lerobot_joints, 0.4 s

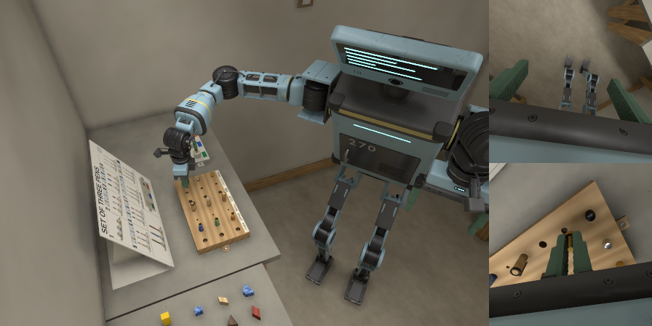R joints 117 81 -101 87 -90 79 -116, 451 -571 73, 0 0 -100, -85 -53 0, 8. L joints 142 34 -79 86 -68 116 -120, 484 193 412, 0 0 -100, 0 -100 0, 110. Torso joints 411. Base. Camera 1069 91 988, -61 -40 -68, -53 85 -2
{"right_j1.pos": 116.6, "right_j2.pos": 80.6, "right_j3.pos": -101.0, "right_j4.pos": 87.2, "right_j5.pos": -89.6, "right_j6.pos": 79.2, "right_j7.pos": -115.7, "right_grip.pos": 8, "left_j1.pos": 142.3, "left_j2.pos": 34.0, "left_j3.pos": -79.0, "left_j4.pos": 86.3, "left_j5.pos": -67.8, "left_j6.pos": 115.7, "left_j7.pos": -120.3, "left_grip.pos": 100, "t1.pos": 410.7, "forward.pos": 0.0, "left.pos": 0.0, "turn_left.pos": 0.0}

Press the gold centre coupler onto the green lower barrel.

{"right_j1.pos": 119.4, "right_j2.pos": 94.1, "right_j3.pos": -95.8, "right_j4.pos": 94.9, "right_j5.pos": -90.5, "right_j6.pos": 87.2, "right_j7.pos": -121.4, "right_grip.pos": 0, "left_j1.pos": 142.3, "left_j2.pos": 34.0, "left_j3.pos": -79.0, "left_j4.pos": 86.3, "left_j5.pos": -67.8, "left_j6.pos": 115.7, "left_j7.pos": -120.4, "left_grip.pos": 100, "t1.pos": 410.7, "forward.pos": -0.1, "left.pos": -0.1, "turn_left.pos": 0.0}
